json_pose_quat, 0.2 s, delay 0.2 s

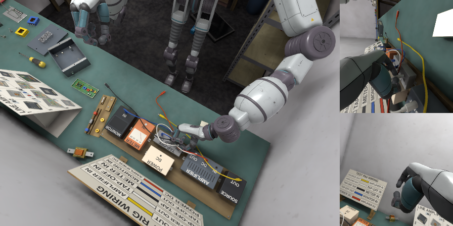R 683 -98 1235, 61 30 -73, 78 -5 63, 5, tips 24 40 133, 26 77 135, 9 54 93. L 816 247 871, 72 -19 -66, 31 95 7, 0, tips 25 -44 133, 28 -70 135, 9 -56 79. Base. Camera 932 238 1650, -31 -11 -94, -40 92 3
{"right": {"position": [0.683, -0.098, 1.235], "rotation": [0.126, 0.639, 0.676, 0.344], "gripper": 0.005, "thumb": [0.024, 0.040, 0.133], "index": [0.026, 0.077, 0.135], "middle": [0.009, 0.054, 0.093]}, "left": {"position": [0.816, 0.247, 0.871], "rotation": [0.408, 0.158, 0.899, -0.033], "gripper": 0.000, "thumb": [0.025, -0.044, 0.133], "index": [0.028, -0.070, 0.135], "middle": [0.009, -0.056, 0.079]}, "base": [0.000, 0.000, 0.000]}

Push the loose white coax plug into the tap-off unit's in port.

{"right": {"position": [0.683, -0.099, 1.234], "thumb": [0.025, 0.040, 0.133], "middle": [0.009, 0.054, 0.092]}, "left": {"position": [0.817, 0.245, 0.866], "rotation": [0.462, 0.137, 0.874, -0.070], "thumb": [0.025, -0.054, 0.129], "index": [0.029, -0.060, 0.131]}}
